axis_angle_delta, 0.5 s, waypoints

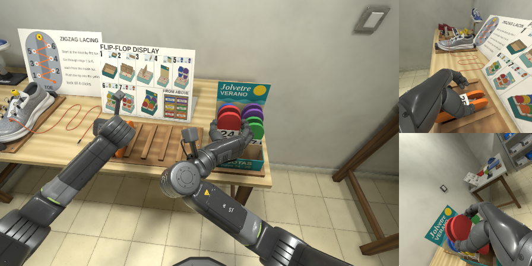R 443 -82 1086, 98 -11 -18, -11 -99 0, 62, tips 15 8 124, 23 84 126, 6 85 125, -10 42 56, -22 42 51. L 559 307 957, 66 -7 -75, -11 -99 -1, 47, tips 15 -16 124, 24 -78 126, 6 -78 125, -10 -40 66, -22 -39 60. Base. Head 0 48. Camera 71 2 1464, 67 0 -75, 0 -100 0

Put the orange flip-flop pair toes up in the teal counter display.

right position: 0.0 -0.1 0.0; gripper: 4.7; thumb: 0.2 1.7 -0.1; index: -0.1 -0.9 0.0; middle: -0.1 -0.9 -0.1; ring: 0.0 0.0 0.0; little: 0.1 0.0 0.0
left position: 0.0 -0.1 -0.2; gripper: 4.7; thumb: 0.0 0.0 0.0; index: 0.0 0.0 0.0; middle: 0.0 0.0 0.0; ring: 0.0 0.0 -0.1; little: 0.0 0.0 0.0
base: 0.0 0.0 0.0
